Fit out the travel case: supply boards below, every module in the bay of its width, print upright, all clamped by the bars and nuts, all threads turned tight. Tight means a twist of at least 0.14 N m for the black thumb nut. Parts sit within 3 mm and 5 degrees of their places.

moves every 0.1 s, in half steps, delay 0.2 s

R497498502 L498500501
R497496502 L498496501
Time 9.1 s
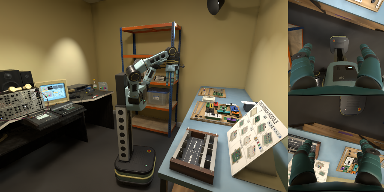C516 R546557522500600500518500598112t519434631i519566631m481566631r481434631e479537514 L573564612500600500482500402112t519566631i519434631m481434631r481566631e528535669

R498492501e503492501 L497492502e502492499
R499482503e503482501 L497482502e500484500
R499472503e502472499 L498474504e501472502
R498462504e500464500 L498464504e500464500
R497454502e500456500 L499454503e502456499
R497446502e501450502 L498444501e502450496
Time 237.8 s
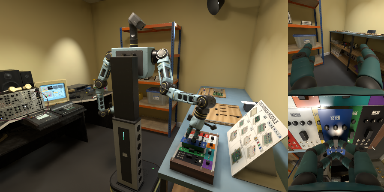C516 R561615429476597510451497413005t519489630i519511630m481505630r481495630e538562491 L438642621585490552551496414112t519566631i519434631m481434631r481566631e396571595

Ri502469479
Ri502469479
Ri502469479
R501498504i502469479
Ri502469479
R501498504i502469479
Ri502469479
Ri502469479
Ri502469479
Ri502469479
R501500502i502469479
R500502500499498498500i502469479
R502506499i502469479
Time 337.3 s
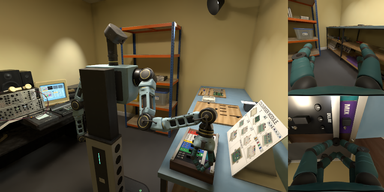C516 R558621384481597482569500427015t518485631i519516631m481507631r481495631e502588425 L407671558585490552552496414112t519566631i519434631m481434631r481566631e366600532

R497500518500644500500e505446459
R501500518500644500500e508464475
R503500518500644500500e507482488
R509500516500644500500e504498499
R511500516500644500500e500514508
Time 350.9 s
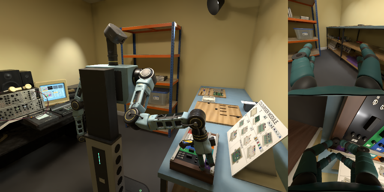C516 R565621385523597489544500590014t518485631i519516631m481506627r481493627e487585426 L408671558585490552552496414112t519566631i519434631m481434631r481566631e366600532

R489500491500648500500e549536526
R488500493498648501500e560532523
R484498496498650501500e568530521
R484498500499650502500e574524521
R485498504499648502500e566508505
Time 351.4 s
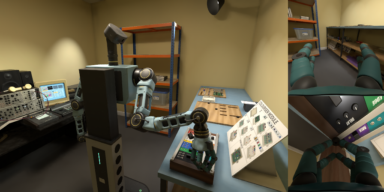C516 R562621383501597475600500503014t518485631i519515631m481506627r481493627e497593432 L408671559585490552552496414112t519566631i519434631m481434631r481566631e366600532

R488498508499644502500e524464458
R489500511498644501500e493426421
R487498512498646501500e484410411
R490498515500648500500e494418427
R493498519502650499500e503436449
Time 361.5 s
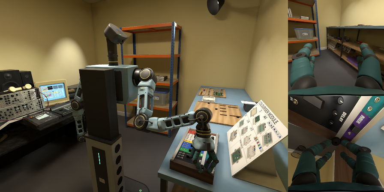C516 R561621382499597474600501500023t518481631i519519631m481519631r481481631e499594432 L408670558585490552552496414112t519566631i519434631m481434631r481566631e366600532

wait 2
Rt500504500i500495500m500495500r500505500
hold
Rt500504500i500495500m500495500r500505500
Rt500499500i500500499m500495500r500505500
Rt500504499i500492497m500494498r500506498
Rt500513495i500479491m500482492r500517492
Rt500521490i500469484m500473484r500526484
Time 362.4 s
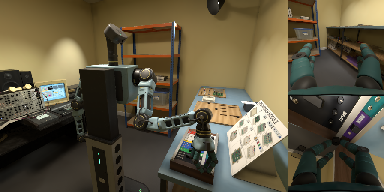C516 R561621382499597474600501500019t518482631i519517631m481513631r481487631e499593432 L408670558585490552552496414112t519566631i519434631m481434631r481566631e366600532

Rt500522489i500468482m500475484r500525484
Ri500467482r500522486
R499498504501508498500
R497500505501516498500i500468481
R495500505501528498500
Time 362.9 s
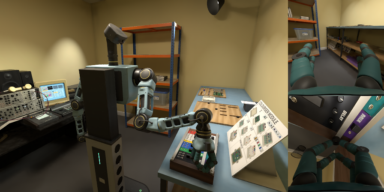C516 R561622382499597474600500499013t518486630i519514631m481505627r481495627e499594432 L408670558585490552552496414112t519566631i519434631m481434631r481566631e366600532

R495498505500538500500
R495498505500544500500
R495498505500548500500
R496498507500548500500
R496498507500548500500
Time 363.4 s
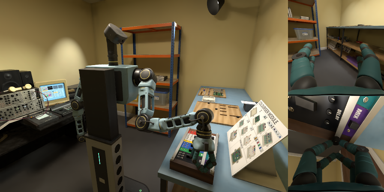C516 R560622382495597475597500477013t518486630i519514631m481505627r481495627e503595433 L408670558585490552552496414112t519566631i519434631m481434631r481566631e366600532

R496498507500548500500
R496498507500548500500e503486482
R498498509500548500500e487470462
R498498509500548500500e478460452
R496498509502548499500e481460455
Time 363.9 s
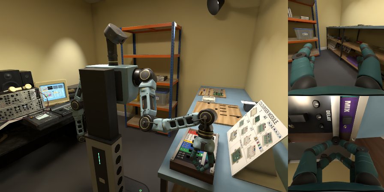C516 R559622383485597479581499442012t518485630i519514631m481505627r481495627e505594432 L408670558585490552552496414112t519566631i519434631m481434631r481566631e366600532

R498498509502544499500e487464462
R500498506502532499500e493474475
hold
L501500502
R504498505500502500500
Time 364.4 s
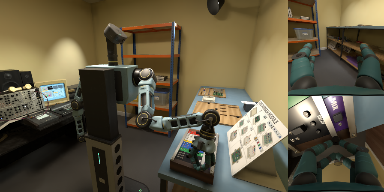C516 R558622384480597484563500422012t517486630i519514630m481505627r481495627e502587425 L407670558585490552552496414112t519566631i519434631m481434631r481566631e366600532

hold
hold
R504498505500508500500e501496496
R502498506500516500500e499490490
R502498506500526500500i499468482e498484486
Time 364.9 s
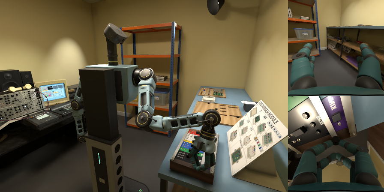C516 R557622384479597484561500421012t517486630i519514630m481505627r481495627e502587424 L407670558585490552552496414112t519566631i519434631m481434631r481566631e366600532

R502498508502530499500i499468482e500482484
R502498508501534498500i499468482e500480484
R502498508501536498500i499469482e500482485
R502498508499536498500i498469482e500482485
R502498508500534500500i498469482e503484487
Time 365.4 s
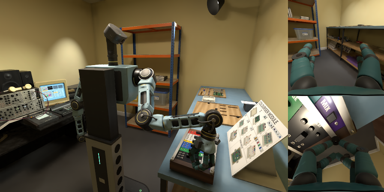C516 R557622385477597489543500410012t517485630i519514630m481505627r481495627e502583421 L407670558585490552552496414112t519566631i519434631m481434631r481566631e366600532

R504498507500526500500i498469482e504490491
Ri498469482
Ri498468481
Ri498468481
Rt502521490i498468481
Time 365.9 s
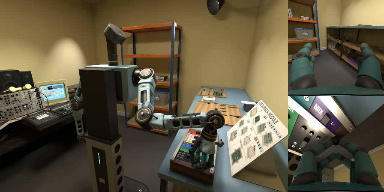C516 R557622385475597493528500404013t518485630i519514631m481505627r481495627e502581420 L407670558585490552552496414112t519566631i519434631m481434631r481566631e366600533

Ri498468481
R501500502500500500500i498468481
Ri498468481
Ri498468481
Ri498468481
Ri498468481
Ri498468481
hold
Rm500480486r500520486
Rt500515494i500477489m500486491r500514491
Rt500504499i500493498m500498498r500502498
Rt500499500i500501500m500504500r500496500
Rt500497500i500503500m500506501r500494501
R501500502
Rm500503500r500497500
Rm500501500r500499500
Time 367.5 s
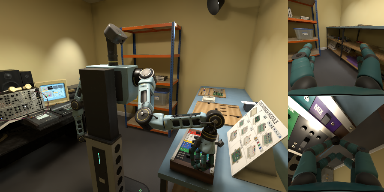C516 R557622385475597493528500404018t518482631i519517631m481509628r481491627e502581420 L408670558585490552552496414112t519566631i519434631m481434631r481566631e366600532

Rt500501500m500499500r500501500
Ri500501500m500505502r500496502
Rt501500500m500507502r500494502
Rr500494502
hold
Rt500499500i500501500m500502501
R502498501500494500500
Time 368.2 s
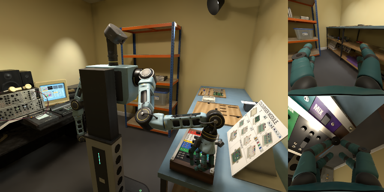C516 R557622385475597493528500404020t519482630i519518631m481517630r481484630e502581420 L408670558585490552552496414112t519566631i519434631m481434631r481566631e366600532

R507496502500488500500r500499501
R510492499499460498500m500501501r500498501
R511488495499422498500
R511486493500392500500
R510486491500376500500m500501500
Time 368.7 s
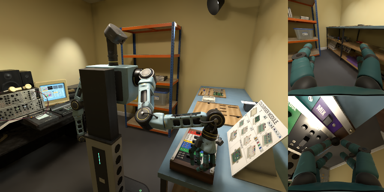C516 R558621385478597488547500412022t519481631i519519631m481519631r481482631e500580418 L408670558585490552552496414112t519566631i519434631m481434631r481566631e366600532

R512490492500372500500e453478494
R513498494500370500500r500499500e456504512
R514506498500370500500e462526527
R515512502500372500500e468538534
R513512503498398501500e476530527
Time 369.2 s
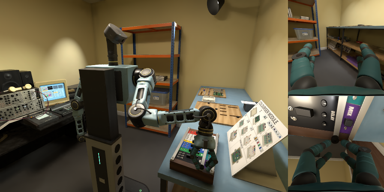C516 R562620383499597475600500495022t519481631i519519631m481519631r481481631e491577418 L408670558585490552552496414112t519566631i519434631m481434631r481566631e366600532

R509508502498438501500
hold
R501502502
R501502502t500499501
hold
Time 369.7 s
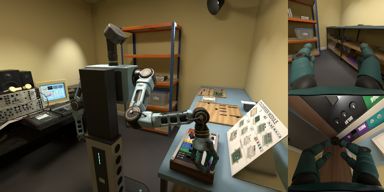C516 R563621383508597475595500531022t519481631i519519631m481519631r481481631e488581422 L407670558585490552552496414112t519566631i519434631m481434631r481566631e366600532

hold
hold
R498500501
R496500501
hold
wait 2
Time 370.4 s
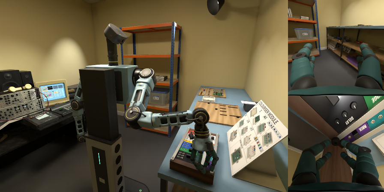C516 R563621383508597475595500531023t519480632i519519631m481519631r481481631e487581422 L408670558585490552552496414112t519566631i519434631m481434631r481566631e366600532

Rt500506499i500495500m500495500r500504500
hold
Rt500506499r500504500
Rt500499500i500501500m500495500r500504500
Rt500499500m500496500r500504500
Rr500504500
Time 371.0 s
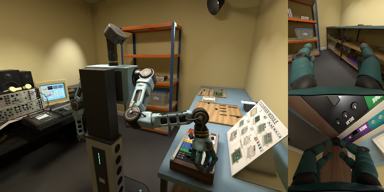C516 R563621383508597475595500531018t519483631i519518632m481514631r481485631e487581422 L407670558585490552552496414112t519566631i519434631m481434631r481566631e366600532

Rt500509497i500486495m500490496r500510496
Rt500517493i500474488m500479489r500520489
R501498502500502500500t500522489i500466481m500472482r500527483
R501498502500508500500m500478485r500522486
R498500501500516500500t500521490m500478486
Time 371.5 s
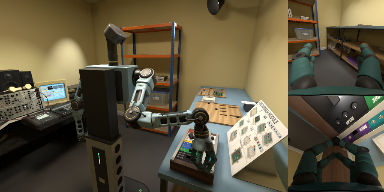C516 R563621383508597475595500530013t519486630i519515631m481505628r481494627e487581422 L408670558585490552552496414112t519566631i519434631m481434631r481566631e366600532

R498500501500526500500
R496498501500532500500
R496498501500536500500
R496498501500538500500
R496498501500538500500
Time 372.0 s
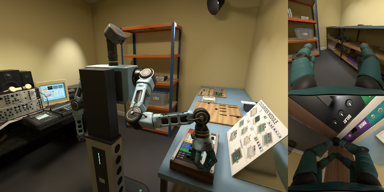C516 R562622383504597474599500513013t518486630i519515631m481504627r481494627e489582422 L408670558585490552552496414112t519566631i519434631m481434631r481566631e366600532

R496498501500538500500
R496500501500532500500
R496498501500524500500
R499498502500516500500
R499498502500514500500
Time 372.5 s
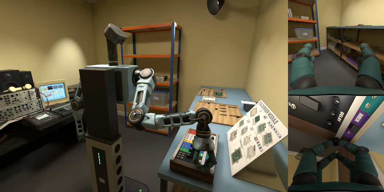C516 R561622383498597475599499488013t518486630i519515631m481504627r481494627e492584423 L408670558585490552552496414112t519566631i519434631m481434631r481566631e366600532

R499498502500514500500
R498498501500514500500
hold
hold
hold
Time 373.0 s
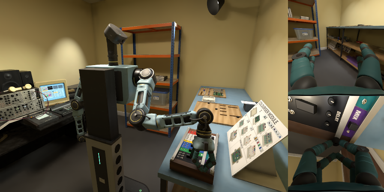C516 R561622383496597475598499480013t517485630i519515631m481504627r481494627e493584423 L408670558585490552552496414112t519566631i519434631m481434631r481566631e366600532

Rt501516493i499475488m500483490r500517491
Rt500506498i500491497m500494497r500506497
Rt500499500i500501500m500501500r500499500
Rt500497500i500503500m500503500r500497500
hold
R501500502
Rm500501500
Rt500501500
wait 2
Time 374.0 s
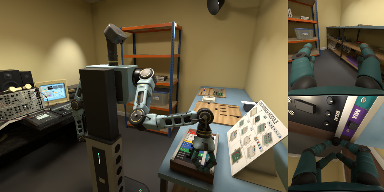C516 R561621383495597475598499480019t517483630i519518631m481508628r481491628e494584423 L408670558585490552552496414112t519566631i519434631m481434631r481566631e366600533

R503478510500496500500t500499500i500502500m500502500r500498500
R507458525500486500500t500498500
R519454563500462500500r500498500
R532464603501436502500t501498500m500508502r500493502
R542480638501416502500i500501500m500509502r500492502
R549488655501408502500i500501500m500509502r500492502
R551494662500408500500t501499501m500506502r500494502
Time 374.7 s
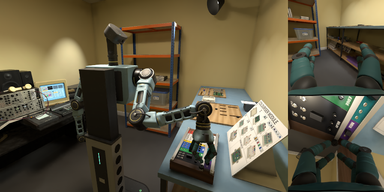C516 R565614397503597474599500510023t518480631i519520631m481514629r481485629e492583423 L407670558585490552552496414112t519566631i519434631m481434631r481566631e366600532

R554498666502410499500
R554502666502416501500m500502501
R554504666502420501500
R554504666502426501500m500501500
R554506666504430501500
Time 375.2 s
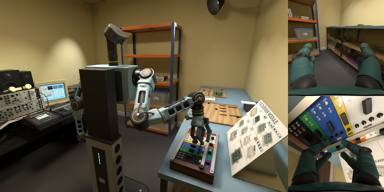C516 R576614428516596479577501563025t519479631i519521631m481520631r481480631e498584422 L407670558585490552552496414112t519566631i519434631m481434631r481566631e366600532

R556506665504436501500
R557508663502442499500
R557510663502446499500
R559512660502450499500
R559512660502454499500
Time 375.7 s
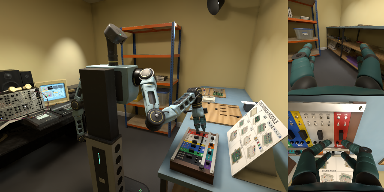C516 R589615465524597489536501593025t519479631i519521631m481521631r481480631e520585425 L408670558585490552552496414112t519566631i519434631m481434631r481566631e366600532

R560512658504460499500
R560514658504464499500
R561516655504468499500
R563516655502472499500
R564518650502476499500e588474611
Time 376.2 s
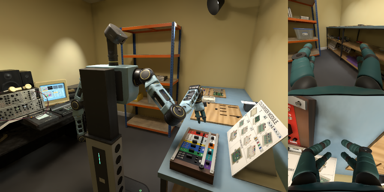C516 R601618496525597496510501599025t519479631i519521631m481521631r481480631e547582439 L408670559585490552552496414112t519566631i519434631m481434631r481566631e366600532

R567518647504482499500e570484626
R569518645504486499500e548494638
R568516643503488497500e531498649
R562516634
R552514612503494497500
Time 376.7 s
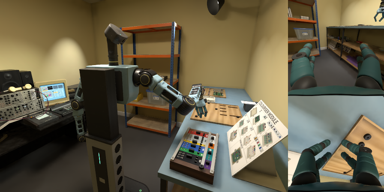C516 R615623527524597499496502600025t519479631i519521631m481521631r481480631e562579467 L408670559585491552552496414112t519566631i519434631m481434631r481566631e366600533

R538510585
R522504550
R510500522503498495500
hold
hold
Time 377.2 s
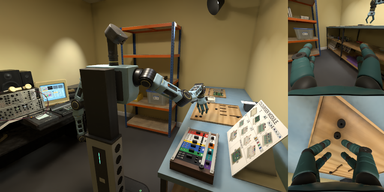C516 R624626547524597501492501600025t519479631i519521631m481521631r481480631e562576487 L408671559585491552552496414112t519566631i519434631m481434631r481566631e365600533

hold
hold
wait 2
R497496497
hold
hold
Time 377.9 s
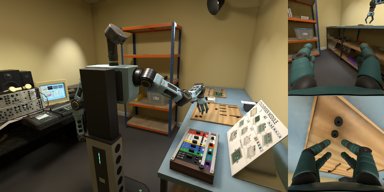C516 R625626547526597502492500600025t519479631i519521631m481521631r481480631e562576487 L408671559585490552552496414112t519566631i519434631m481434631r481566631e365600533

hold
R497512497
R496524495
R496532493
R496534495
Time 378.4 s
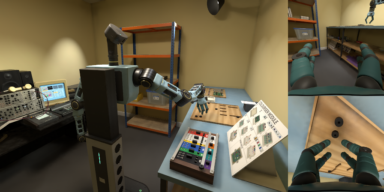C516 R624628547526597502492500600025t519479631i519521631m481521631r481480631e562577486 L408671559585490552552496414112t519566631i519434631m481434631r481566631e366600533

R497530497
R498526499
R498516499
hold
hold
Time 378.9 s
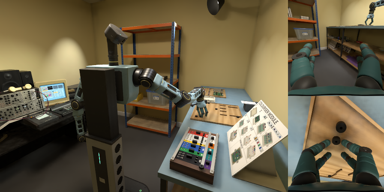C516 R624634546526597502492500600025t519479631i519521631m481521631r481480631e561578487 L408671559585490552552496414112t519566631i519434631m481434631r481566631e366600533

hold
Rt500506500i500496500m500495500r500504500
hold
Ri500496500r500504500
Rt500507499i500496500m500495500r500504500
Rt500507499i500496500m500495500r500504500
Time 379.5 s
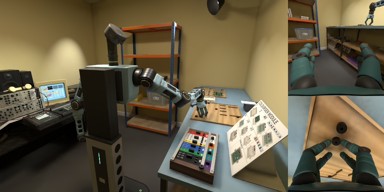C516 R624634546526597502492500600019t519482632i519517631m481516631r481483631e561578487 L408670559585490552552496414112t519566631i519434631m481434631r481566631e366600533

Rt500505499i500498500r500504500
Rt500502499i500501500m500495500r500504500
Rm500495500r500504500
Rm500495500r500504500
Rm500495500r500504500
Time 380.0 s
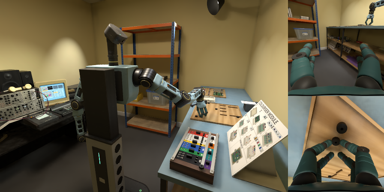C516 R624634546525597502492500600018t519483632i519517631m481510631r481488631e561578487 L408671559585490552552496414112t519566631i519434631m481434631r481566631e366600533

Rt500501499m500495500r500504500
Rr500504500
Rm500499500
Rt500505499i500495499m500495498r500505498
Rt500507498i500492498m500492496r500507496
